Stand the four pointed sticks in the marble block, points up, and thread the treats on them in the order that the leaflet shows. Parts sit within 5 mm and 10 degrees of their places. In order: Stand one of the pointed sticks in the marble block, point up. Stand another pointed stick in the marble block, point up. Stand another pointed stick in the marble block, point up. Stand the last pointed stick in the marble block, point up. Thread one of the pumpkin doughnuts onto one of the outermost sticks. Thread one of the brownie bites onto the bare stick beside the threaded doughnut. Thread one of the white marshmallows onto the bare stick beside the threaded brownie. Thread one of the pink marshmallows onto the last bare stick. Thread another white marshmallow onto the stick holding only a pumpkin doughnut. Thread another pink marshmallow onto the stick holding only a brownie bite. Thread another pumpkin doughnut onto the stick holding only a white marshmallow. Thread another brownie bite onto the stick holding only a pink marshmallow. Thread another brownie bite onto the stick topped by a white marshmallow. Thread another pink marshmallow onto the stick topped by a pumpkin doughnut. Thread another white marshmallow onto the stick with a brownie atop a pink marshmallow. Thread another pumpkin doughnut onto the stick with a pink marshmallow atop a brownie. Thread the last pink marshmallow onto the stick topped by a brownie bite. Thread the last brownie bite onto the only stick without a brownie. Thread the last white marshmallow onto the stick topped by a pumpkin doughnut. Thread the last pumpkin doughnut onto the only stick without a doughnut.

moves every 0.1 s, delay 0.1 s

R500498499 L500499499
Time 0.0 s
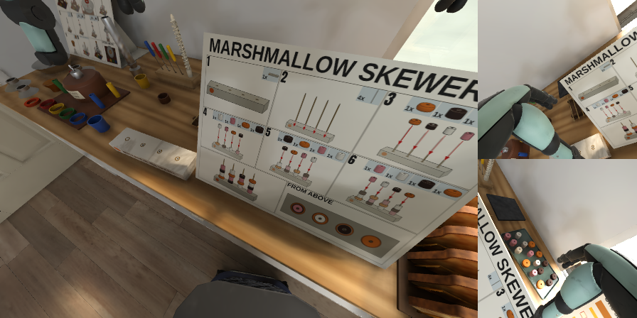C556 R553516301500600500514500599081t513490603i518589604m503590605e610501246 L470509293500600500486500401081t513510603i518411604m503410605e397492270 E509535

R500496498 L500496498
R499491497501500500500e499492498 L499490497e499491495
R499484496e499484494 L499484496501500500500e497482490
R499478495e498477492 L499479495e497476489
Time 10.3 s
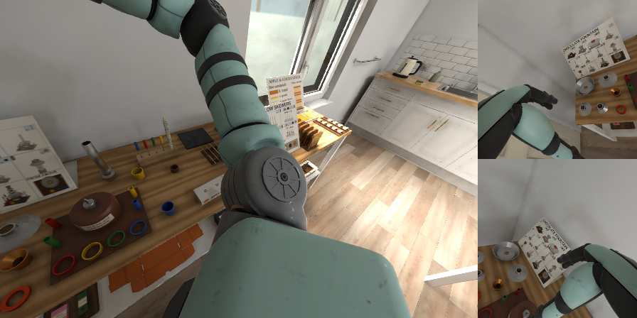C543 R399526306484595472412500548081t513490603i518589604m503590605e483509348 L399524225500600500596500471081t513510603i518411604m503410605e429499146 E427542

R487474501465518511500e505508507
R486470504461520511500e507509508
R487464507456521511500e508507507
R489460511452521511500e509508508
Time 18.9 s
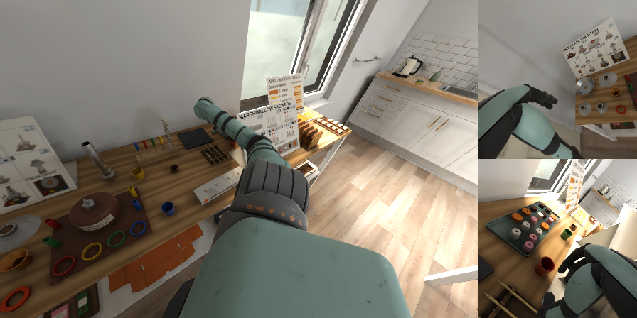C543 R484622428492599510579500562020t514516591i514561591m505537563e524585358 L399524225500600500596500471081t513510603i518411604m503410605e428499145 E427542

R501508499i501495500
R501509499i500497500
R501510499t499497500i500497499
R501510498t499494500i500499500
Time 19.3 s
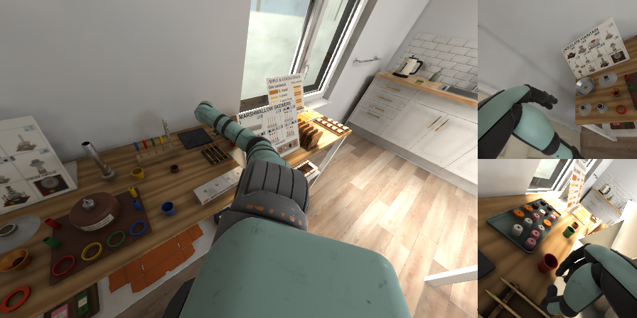C543 R484627428492599510579500562009t515524590i515554592m505537562e523587357 L399524225500600500596500471081t513510603i518411604m503410605e428499145 E427542

R501510498t500501500i500499500
R501510499
R501510499
R501509499t500501500
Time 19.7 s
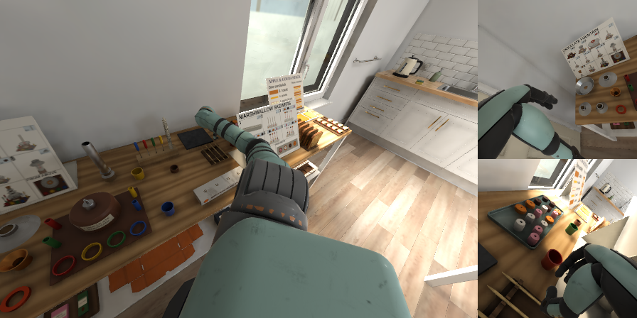C543 R484632428492599510579500562009t514524591i515553592m505537562e523588356 L399524225500600500596500471081t513510603i518411604m503410605e428499145 E427542

R500508499t500501499i500497499m500500499
R501507499t500501500i500499500m500499500
R501506499t500501499i500498499
R501506499t500501500i500501500m500500501
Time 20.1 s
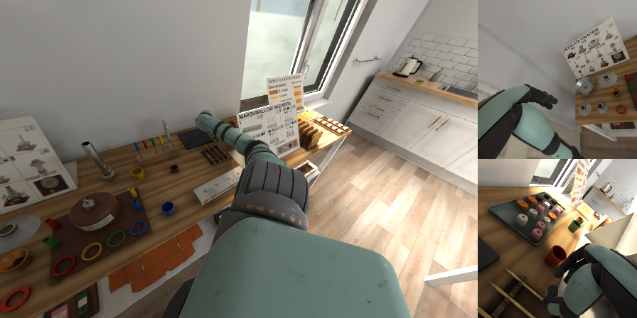C543 R484637428492599510579500562006t514525590i515552591m505536562e522590356 L399524225500600500596500471081t513510603i518411604m503410605e428499145 E427542

R501506499
R501506499
R500506499
R500506499
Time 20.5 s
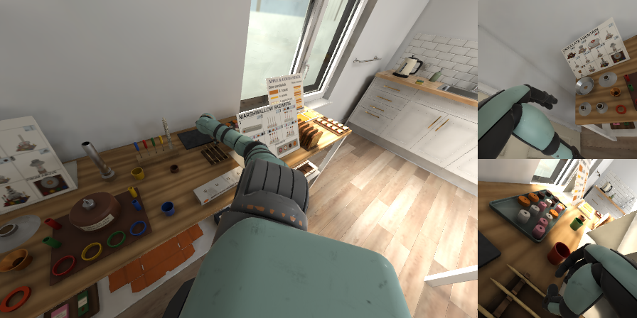C543 R484640428492599510579500562006t514526590i515553591m505537563e522590355 L399524225500600500596500471081t513510603i518411604m503410605e428499145 E427542

R501505499
hold
R501499498
hold
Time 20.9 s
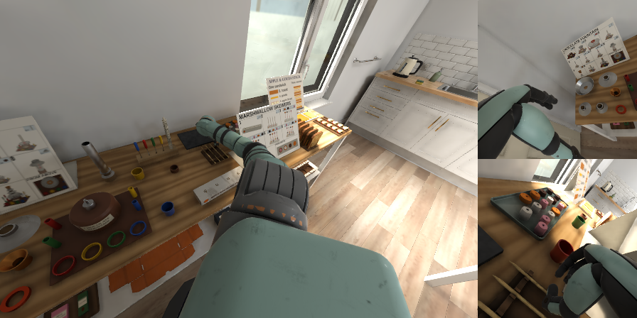C543 R484643428492599510579500562006t514526590i515553591m505537563e521591355 L399524225500600500596500471081t513510603i518411604m503410605e428499145 E427542

hold
R501507499
R501515499
R500515499
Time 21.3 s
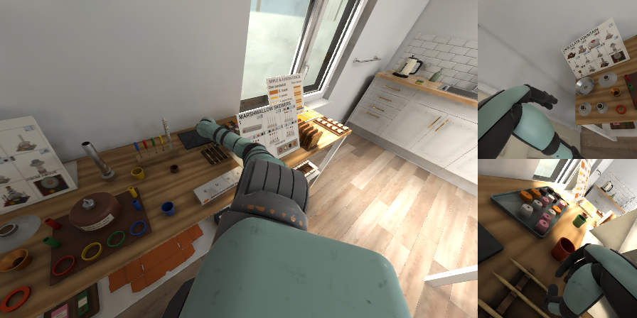C543 R484645428492599510579500562006t514526590i515553591m505537563e521592355 L399524225500600500596500471081t513510603i518411604m503410605e428499145 E427542

R500512498
R501506498
R501500499
Rt500500501
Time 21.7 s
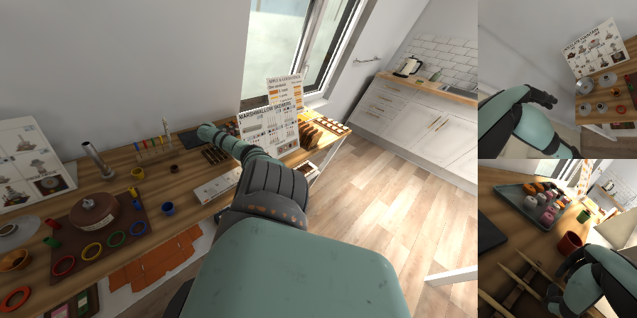C543 R484650428492599510579500562006t514526590i515553591m505537563e519593354 L399524225500600500596500471081t513510603i518411604m503410605e428499145 E427542

hold
hold
hold
hold
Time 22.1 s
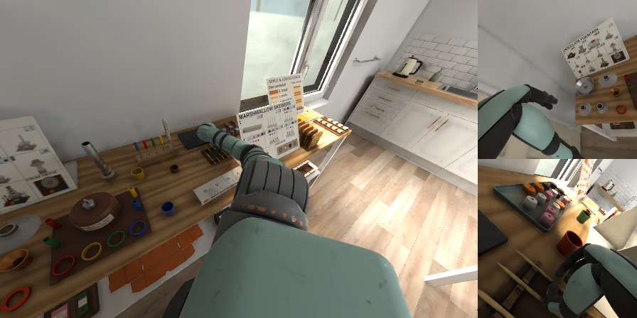C543 R484650428492599510579500562006t514526591i515553591m505537563e519593354 L399524225500600500596500471081t513510603i518411604m503410605e428499145 E427542

Rt500504500i500496501
hold
Rt500504500i500495500
Rt500503500i501494500
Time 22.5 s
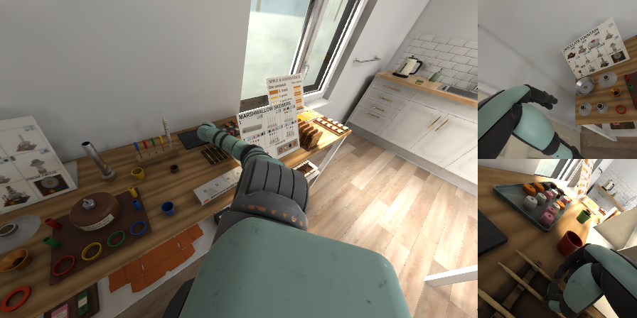C543 R484650428492599510579500562002t515529591i515550592m505537563e519593354 L399524225500600500596500471081t513510603i518411604m503410605e428499145 E427542

Rt500503500i501495500
Rt500503500i501495500
Rt500504499i500497499
Rt500500499
Rt500502498i500497498m500500498
